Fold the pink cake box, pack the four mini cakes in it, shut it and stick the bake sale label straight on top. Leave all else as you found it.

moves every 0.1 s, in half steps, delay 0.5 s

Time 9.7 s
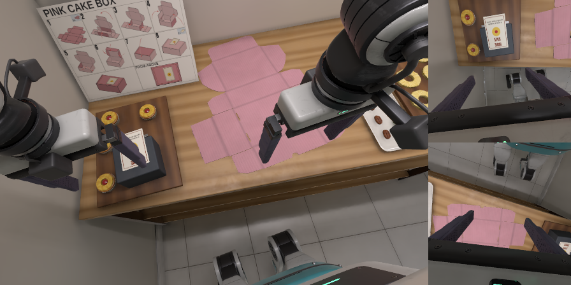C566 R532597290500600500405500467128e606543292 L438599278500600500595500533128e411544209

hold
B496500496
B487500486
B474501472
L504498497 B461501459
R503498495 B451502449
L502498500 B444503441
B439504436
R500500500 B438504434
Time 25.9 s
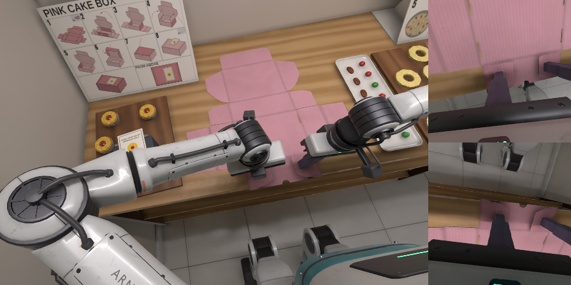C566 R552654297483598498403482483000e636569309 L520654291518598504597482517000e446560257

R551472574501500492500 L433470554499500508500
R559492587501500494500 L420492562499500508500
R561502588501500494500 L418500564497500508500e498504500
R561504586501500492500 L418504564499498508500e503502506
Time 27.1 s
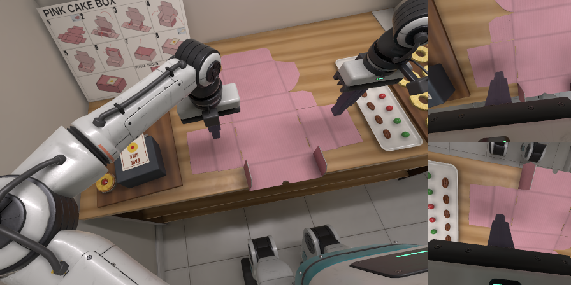C566 R575632331496600499402496483000e648559305 L488632316504600500598496518000e446553253

R496512517
L502500502
hold
hold
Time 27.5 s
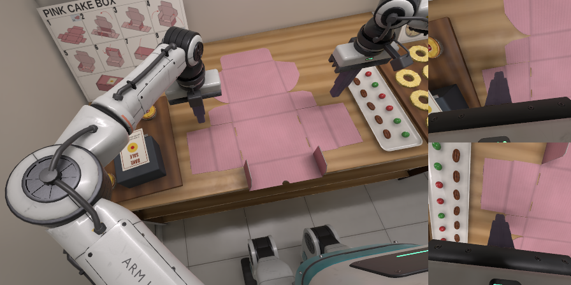C566 R580640351501600499402501482000e640565308 L478640333499600498598501518000e453559264

R498500500
hold
R496500501
hold
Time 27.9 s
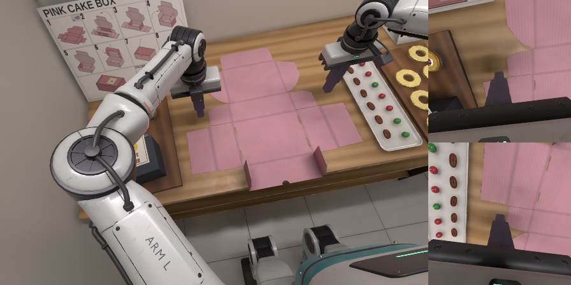C566 R579644357503600500402503482000e633568309 L477644339497600499598503518000e458561269

hold
hold
R498536500 L504536501
R496568501 L509568505
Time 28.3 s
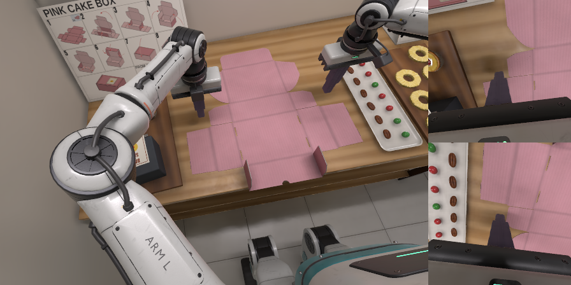C566 R578644357503600501402503482000e633568309 L477644339497600500598503518000e457561269

R494560501 L511560505
R490530499 L510530503
R485510496 L512510500
R483504496 L514504502
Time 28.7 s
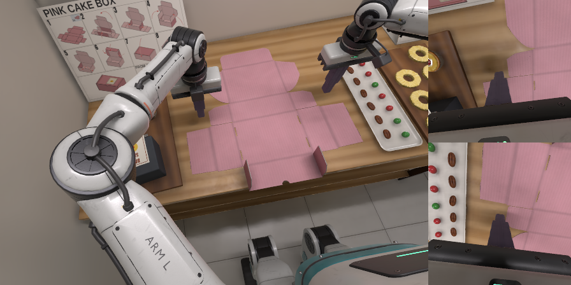C566 R578645358503600501402503482000e633568309 L477645339497600500598503518000e457561269

R488500500
R492498499 L506500501
R490494499
R490486497
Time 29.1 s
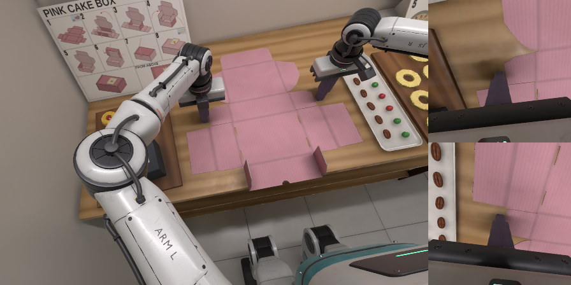C566 R576656357503600501402503482000e631574310 L479656340497600499598503518000e459567271

R488476498
R485468496e494476501
R479460495e488474502
R469454494
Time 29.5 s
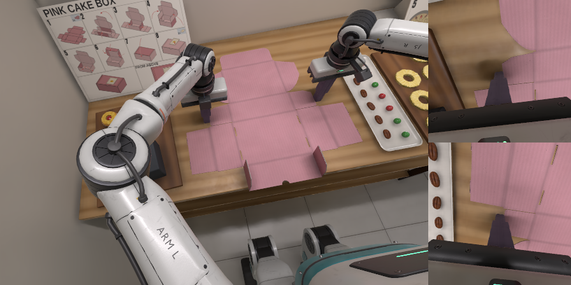C566 R575656357504600501402504482000e629574310 L480656340496600499598504518000e460567272

R456458492
R446466490
R436480487497500510500
R429496486497498519500
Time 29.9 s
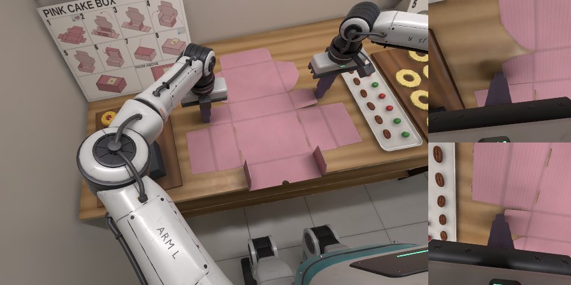C566 R574650357504600501402505482000e628571310 L480656340496600499598504518000e460567272

R440504490497500523500
R444510492496500527500
R448522491495500525500
R451532493497500521500
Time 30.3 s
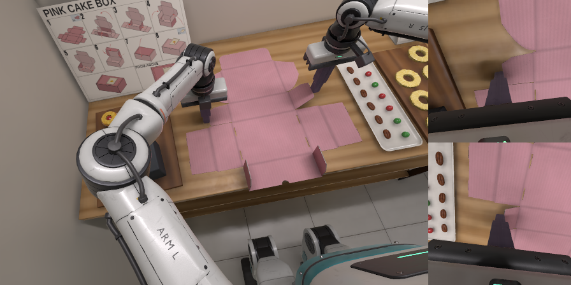C566 R566641355503600501402503482000e623566309 L480656340496600500598504518000e460567272

R457544494
R467550495500500500500
R481540495501500496500
R492526499501500496500 L500500500
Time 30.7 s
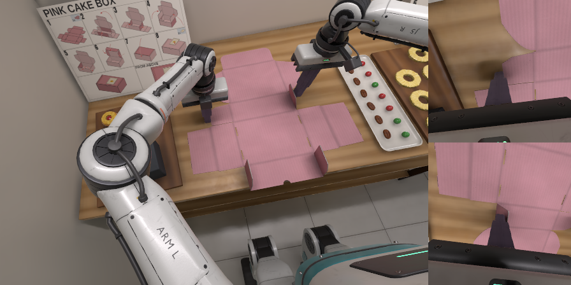C566 R553643353487599497403486482000e621569310 L481656340497600500598503518000e460567272

R498512500 L504500501
L506500501
L506494501
L506486501
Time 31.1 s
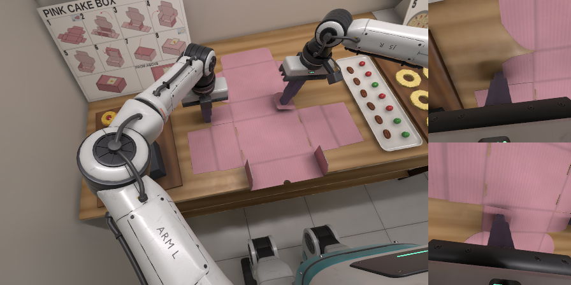C566 R544653351482598496403481482000e616577309 L481656340497600500598503518000e460567272

L508478503
L512470502
L519462503e509476505
L527458506
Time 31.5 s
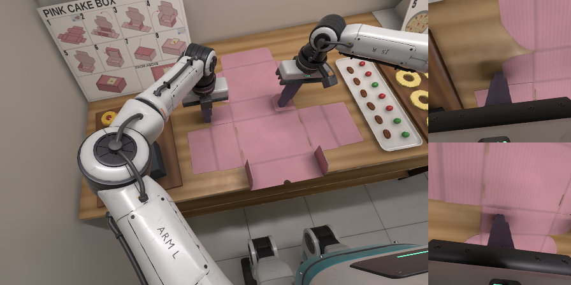C566 R544654351483598497403482482000e615577309 L481655340496600500598504518000e460566272

L542458508
R498506500 L552466509
L560478510501502490500
L566494511501502482500
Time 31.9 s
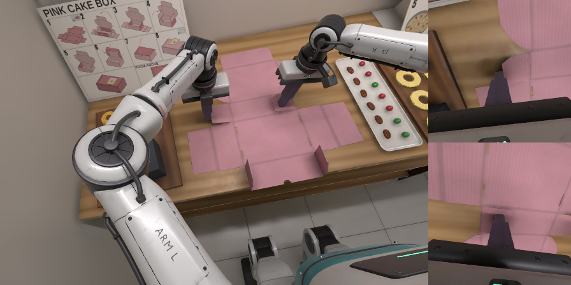C566 R544654351483598497403483482000e615577309 L482650340496600499598504518000e460565272

L560506512503500477500
L558510510504500473500
L554522509505500475500e494520499
L550534509503500479500e500522502
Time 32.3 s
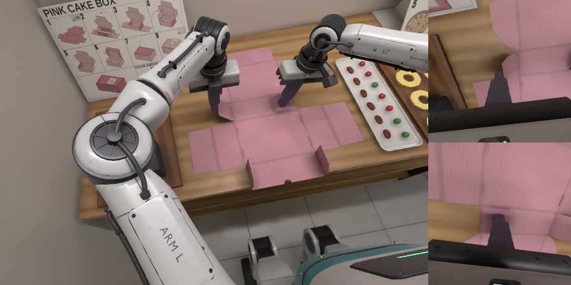C566 R544654352483599497403483482000e615577309 L490641342496600500598504518000e463560274

L542546508
L531550508500500500500
L519542503501500504500
L508526501501500504500
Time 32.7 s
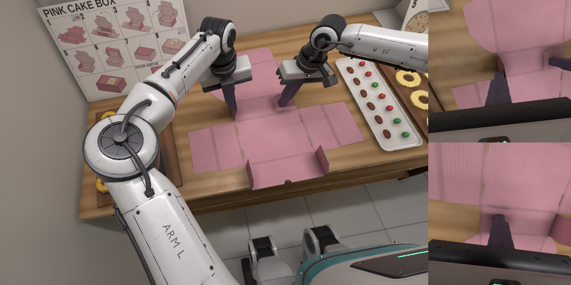C566 R544654352483598497403483482000e615577309 L503643344514599502598486517000e464563275

L502512500
hold
hold
R498466498500510502540 L500474502500508500540
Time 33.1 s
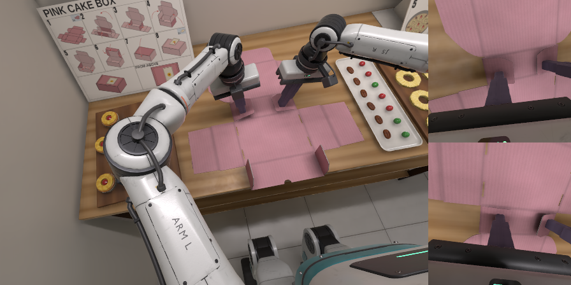C566 R544654352483598497403483482000e615577309 L511652345519598503597481517000e467568277

R498428498500520502540 L500444502502516502540
R502412498501528504540 L500438500506524501540
R501424490501534504540 L500452498506532501540e495476493
R501438476501538506526 L498460500506536499539e497476494
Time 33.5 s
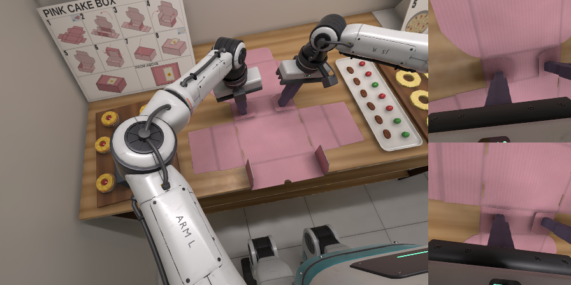C566 R544654352483598497403483482000e615577309 L512654345517598503597482517000e468569278

R502450457501538506500 L500462498506536499500e495484495
R504468441501538504500e546458494 L503462493506536501500e495484493
R502484429501538504500 L506466487508536501500e491486493
R501494425499538506500 L511476478508536501500
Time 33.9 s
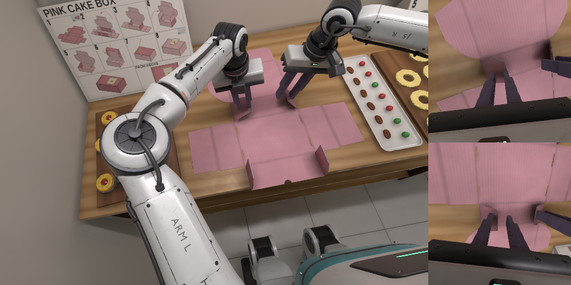C566 R544640351481598501402481499045e619570309 L512644345517598504598483503032e467566277

R503496425499538506500 L514486470506536501500
R504496427499538504500 L517494465506534501500
R502496427499538504500 L517500465506534499500
R501498425499540504500 L517504465506536499500
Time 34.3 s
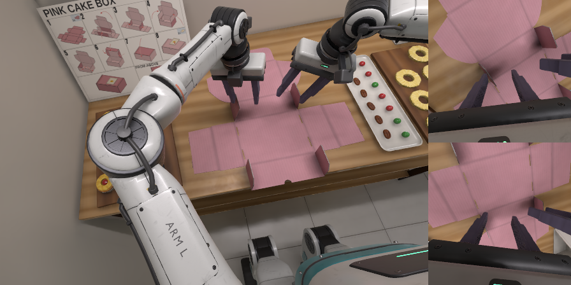C566 R544631341478597508406477526060e628561309 L512636345518598504595484475060e466561276

R503498425501540506500 L515506465506536501500
R504496427501538506500 L517506463506536501500e486496488
R502498427499538504500 L517508465506536499500e488494490
R502504427499538504500 L516514467506534499500e489502492
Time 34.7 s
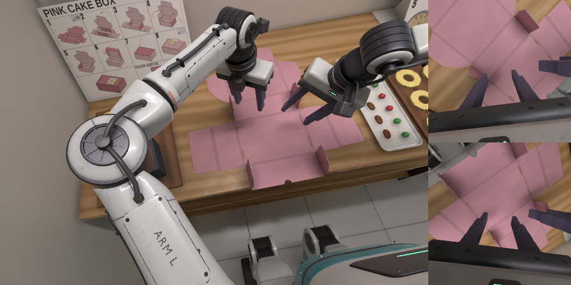C566 R545629324477596515419473551060e634555307 L515633338518598505585487449060e463560273

R502516429501538504500 L512520470506534501500
R504534441501538504500e449492497 L511528476506536501500
R503552453499538506500e445506500 L507534481506536499500
R503564465499540506500 L504536487506536501500
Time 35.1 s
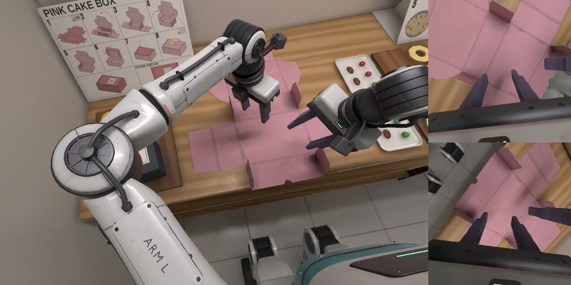C566 R546629308479595523438469572060e633550305 L519634330519598505568490427060e459560270

R502564473501536504500 L503538492506534501500
R502540486500522502500 L501546492506532499500
L501550492506526499500
L501532496504514499500
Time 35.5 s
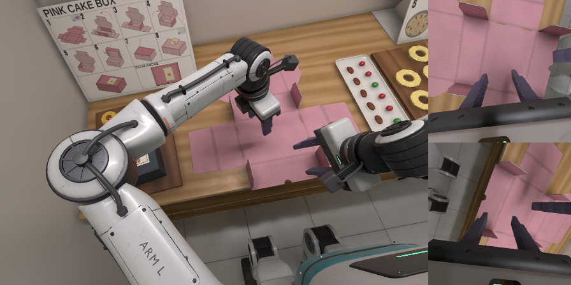C566 R547634294483594529462467586060e624546304 L522639324520598504546495411060e457561269

hold
L500500500500500500500
hold
hold
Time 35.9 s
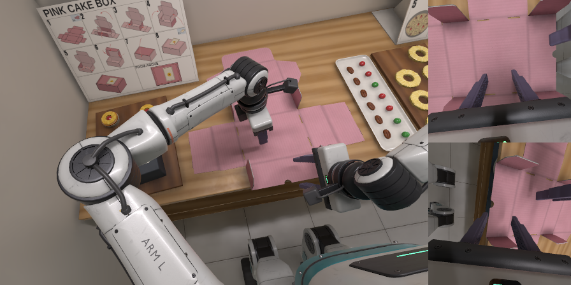C566 R547644290487594533482465592060e614551305 L522649322521598504522499403060e456567269

hold
R502500500
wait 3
R500532502 L500506500500500500533
R501562506 L502512498
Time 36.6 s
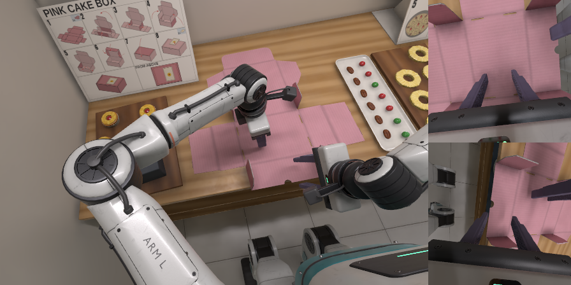C566 R547644290487594532482466592060e614551305 L523651322521598504518500402060e456569269

R499560510 L502514498
R498540514 L500514500
R498522514 L500514500
R498508514 L500514500
R497492510 L500510500
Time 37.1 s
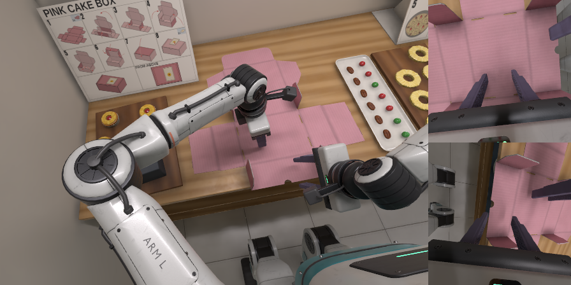C566 R548647290487594532482466592060e613552306 L523651322521598504519500402060e456569269

R499478506
R497464508
R496454517
R496450527500502502500e521466493
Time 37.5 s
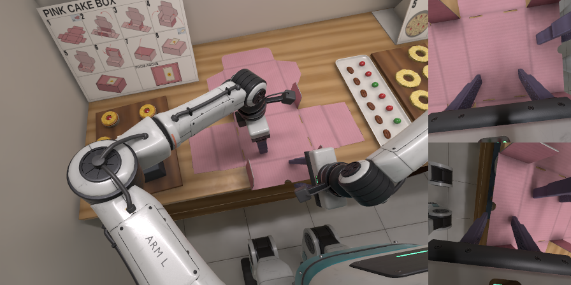C566 R547657293487594532482466592060e612559307 L523655322521598504518500402093e456571269

R493450537
R490460546496500501500
R491472550488500500500
R491486552478498503500
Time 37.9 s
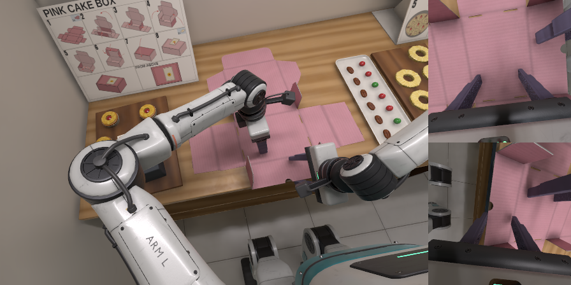C566 R547652294487594532482466592060e614556307 L523655322521598504519500402093e456571269

R490500546471498510500
R490512530472496518500
R488520512475496526500
R486528502478498529500
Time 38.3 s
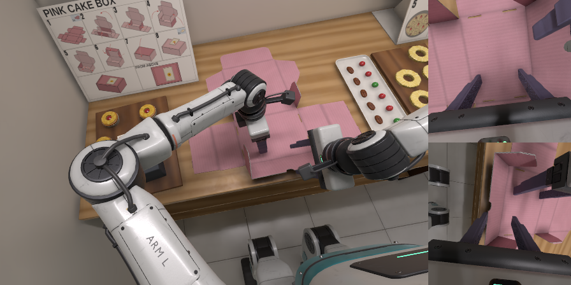C566 R546643301487594530482468593060e619551306 L523655322521598504519500402093e456571269

R486532498480498531500
R485538496482498533500
R487540496484500531500
R492526499491500520500
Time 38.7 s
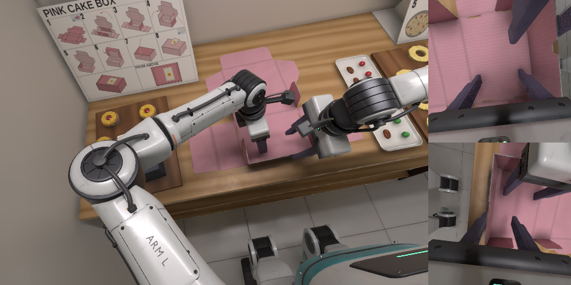C566 R544642309480597511482485597060e629557308 L523655322521598504519500402093e456571269

hold
hold
hold
R502502488500498500460
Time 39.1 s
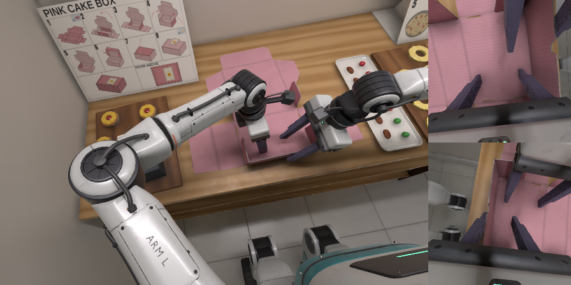C566 R541648308458591495482497598060e642571308 L523655322521598504519500402093e456571269

R505502475500496500460 L498502500498502502500
R505502481500498500460 L491480523499500506500
L481458553498498512500e534468523
L473464577498500514500
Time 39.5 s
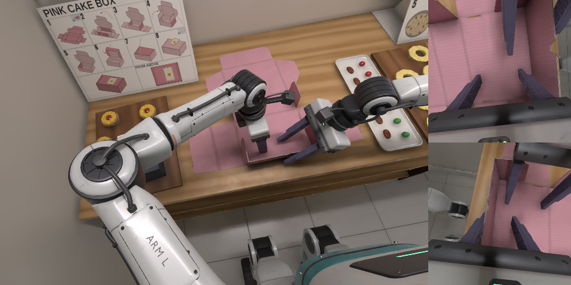C566 R540652308451587491482500598060e646576307 L523655322521598504519500402093e456571269

R500500500498500500460 L466488588498500514500
R500502498 L461506592498498516500
L460508589498498516500
R500506498 L461504552
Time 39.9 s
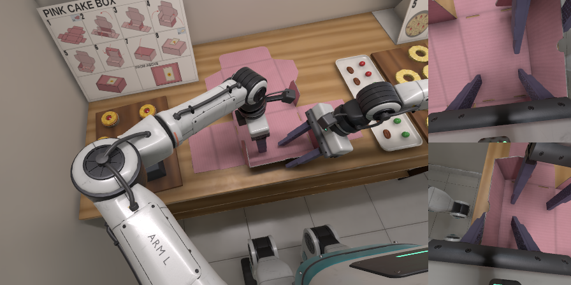C566 R540652305451587491480499598060e647576307 L522654324518598503519500402093e457570270

R500508498 L459500512
L452500491e468492486
L454502486e463490481
L473502478
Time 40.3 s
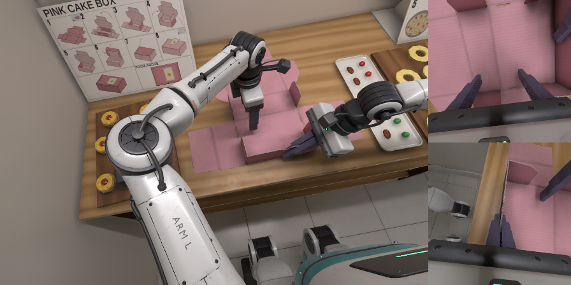C566 R540652305451586490480500598002e647576307 L514649342508600501519500402093e470569279

L496498470
L504490473
L505482477
L504472473
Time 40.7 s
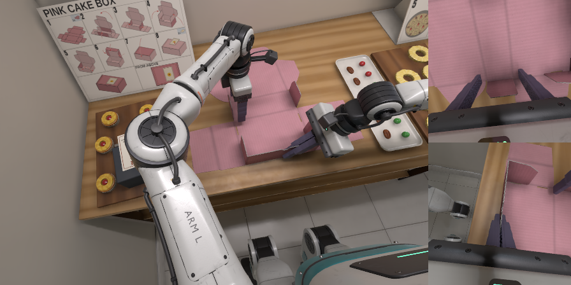C566 R540652305451586491480500598002e647576307 L505650347504600501520500402093e472569280

L507466467
L508468460
L512472454
L513478448e484480484
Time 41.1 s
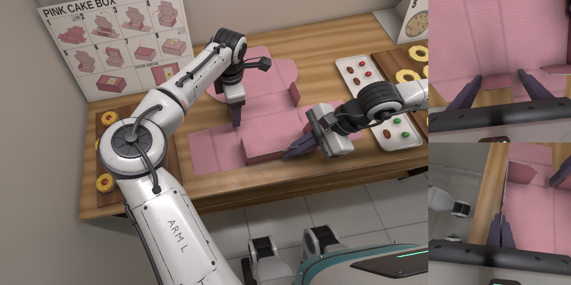C566 R540652304451586489479500598002e647576307 L502649342503600502520501402094e465567276

L514484445e481482480
L512494444e481486480
L512502446
L511508450
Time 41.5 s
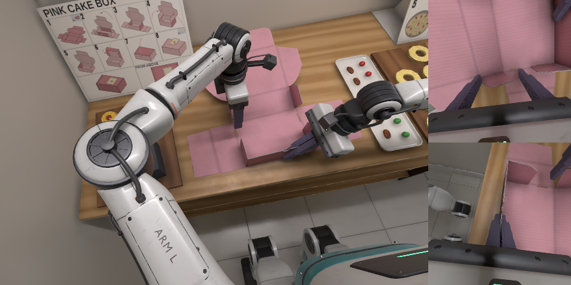C566 R540652304451586489478500598002e647576307 L504640336503600503520503402094e460562271

L508510458
L506512471
L503510481
L502510488
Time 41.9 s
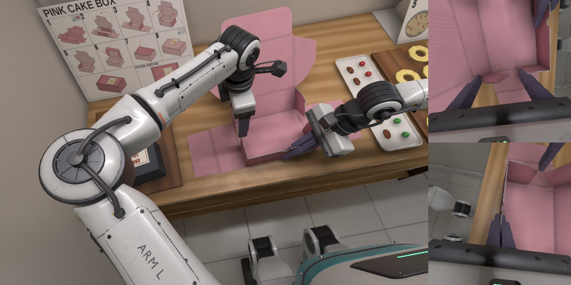C566 R540652304451586489478500598002e647576307 L507636325503600503520502402093e455558266

hold
L501512494
hold
hold
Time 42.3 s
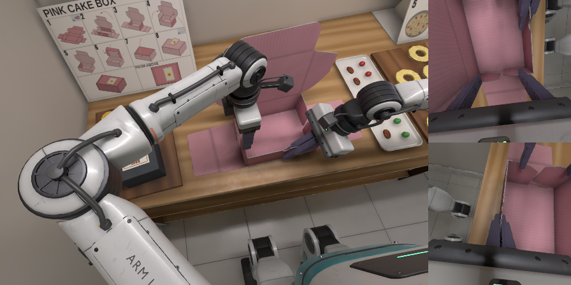C566 R540652304451586489479500598002e647576307 L508637318503600502520502402093e453559264

R500500500500500500500
hold
hold
hold
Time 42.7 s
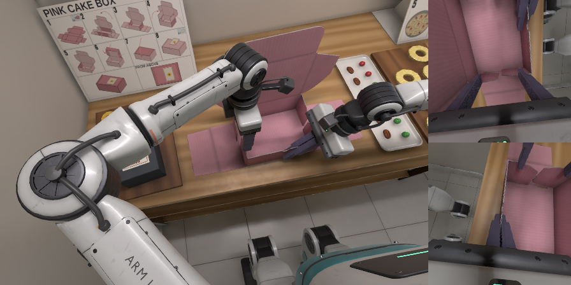C566 R540652304451586490479499598002e647576307 L508637317503600502520501402092e453559264

R500500502498500500517
hold
hold
hold
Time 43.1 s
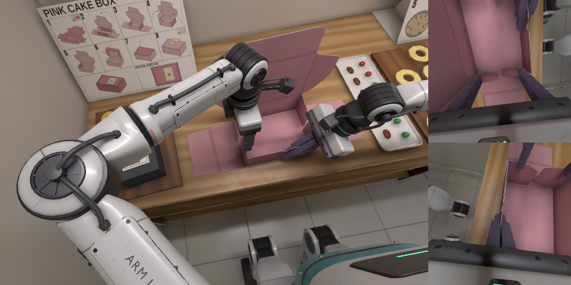C566 R540652304451586491479498598002e647576307 L509637317503600502520501402092e453559264

L499512496
hold
R498486500498502498500
R500444502
R503410504
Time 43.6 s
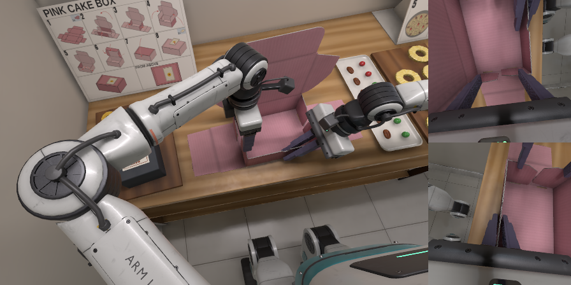C566 R540651304451586490479499598019e647576307 L509637317503600501520501402093e453559264

R509404507502494498500
R520418513504486497500
R536448523507474495500
R549476531509466493500
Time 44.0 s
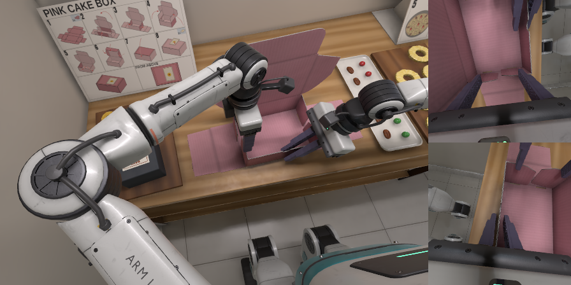C566 R540649304451587490480500598019e647575307 L509637317504600501520500402093e453559264

R555492535511464490500
R555500535511464490500
R556502537511464490500e513492494
R556502537511464490500
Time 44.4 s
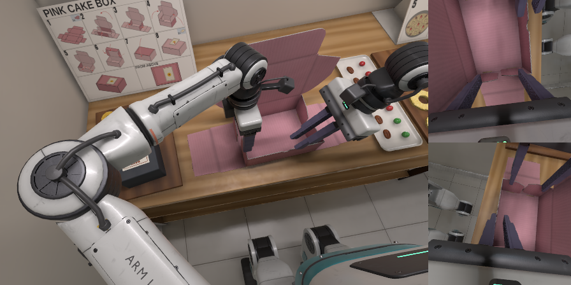C566 R544630307453587489473498596019e650567306 L509637317504600501520500402093e453559264

R556500537511464490500
R556502537511464490500
R558502536511464492500
R558502536511464492500
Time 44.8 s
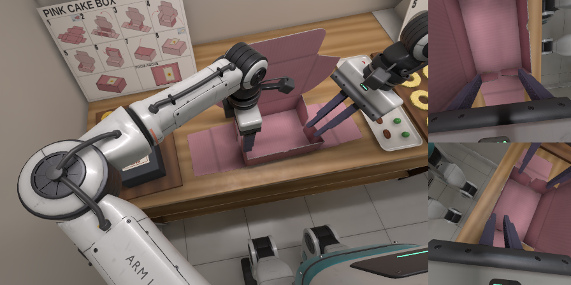C566 R556628314462591484448493585019e653566305 L509637317504600501520500402093e453559264

R556502537511464490500
R556500537511464490500
R556500537513464490500
R556500537513464490500
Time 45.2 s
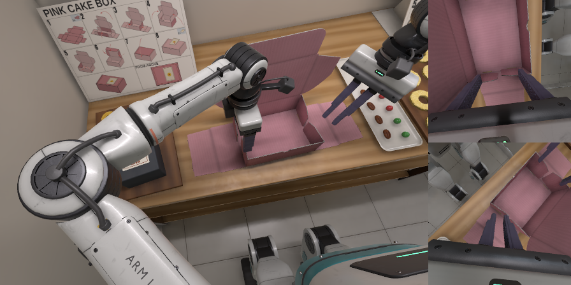C566 R568628322472595483426490567019e655565304 L509637317504600501520500402093e453559264

R556502537511464490500
R555508535511464490500
R553520531511464490500e511500494
R548534525511464490500e515500492
